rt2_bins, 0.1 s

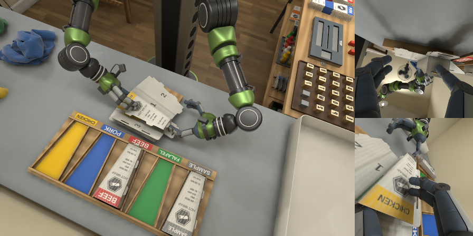R 520 274 84, 7 95 -29, 57 20 80, 34, tips 0 -54 145, 12 -1 140, -12 -5 137. L 438 423 65, -5 -87 -49, 99 3 -14, 91, tips 0 54 145, 12 -53 147, -12 -54 147. Base. Camera 722 563 676, -40 -21 -89, -59 80 7

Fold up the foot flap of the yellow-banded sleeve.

0 128 128 128 128 128 128 178 128 128 128 128 128 128 128 128 128 130 133 127 130 128 129 74 128 128 128 128 128 128 128 128 128 128 128 128
